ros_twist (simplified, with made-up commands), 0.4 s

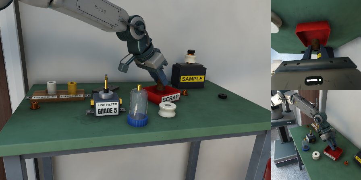R 782 410 67, 54 31 -78, -50 87 0, 29. Camera 605 -289 266, 12 94 -32, 99 -11 5

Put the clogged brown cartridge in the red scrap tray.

twist: {linear: {x: 0.000, y: 0.000, z: -0.062}, angular: {x: 0.00, y: 0.00, z: 0.00}}
gripper: {position: 0.021}
